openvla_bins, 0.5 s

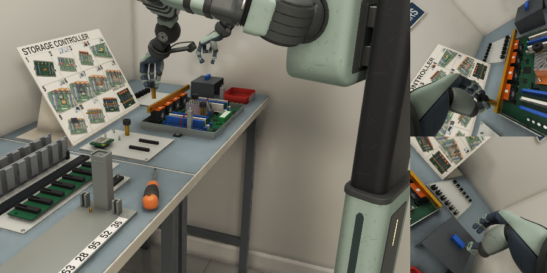R 8 -287 1718, -3 93 37, -94 -15 32, 28, tips 13 19 104, 20 60 106, 5 59 105, -8 34 55. L -156 -160 1385, -4 92 38, 59 33 -74, 13, tips 13 -26 105, 17 -52 106, 2 -52 105, -11 -46 102. Base. Camera 481, 2 -93 -36

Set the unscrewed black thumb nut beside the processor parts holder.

128 128 128 128 128 128 91 128 128 128 128 128 128 128 128 128 128 128 128 53 155 85 130 148 137 1 128 128 128 128 128 128 128 128 128 128 128 128 128 128 128
